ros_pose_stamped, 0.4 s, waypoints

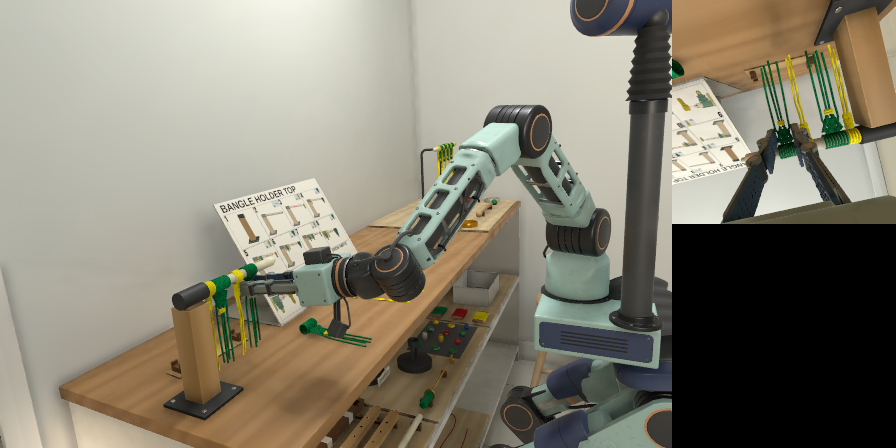R 519 530 148, 99 0 -17, 0 100 0, 25. Base. Camera -22 1160 423, 49 -85 -21, -87 -49 -8
pose: {position: {x: 0.5195, y: 0.5296, z: 0.1477}, orientation: {x: 0.001, y: 0.765, z: -0.001, w: 0.644}}
gripper: {position: 0.0255}
base: {forward: 0.0000, left: 0.0000, turn_left: 0.000}

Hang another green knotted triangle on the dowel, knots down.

pose: {position: {x: 0.5195, y: 0.5360, z: 0.1467}, orientation: {x: -0.001, y: 0.766, z: 0.000, w: 0.643}}
gripper: {position: 0.0003}
base: {forward: 0.0000, left: 0.0001, turn_left: 0.000}
